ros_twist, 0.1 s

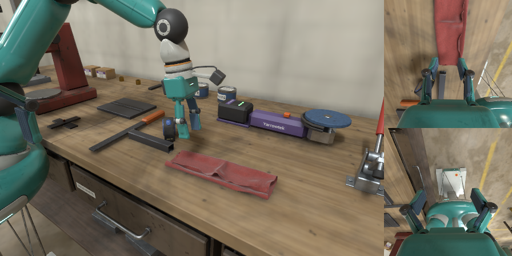R 495 42 204, 0 0 -100, 0 -100 0, 96. L 518 417 99, 18 2 -98, 5 -100 -1, 44. Camera 809 -7 346, -50 75 -43, 83 56 -1

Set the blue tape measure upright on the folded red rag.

right_twist: {linear: {x: 0.000, y: 0.000, z: 0.000}, angular: {x: 0.00, y: 0.00, z: 0.00}}
right_gripper: {position: 0.096}
left_twist: {linear: {x: -0.085, y: 0.044, z: 0.012}, angular: {x: 0.06, y: 0.15, z: -0.66}}
left_gripper: {position: 0.049}
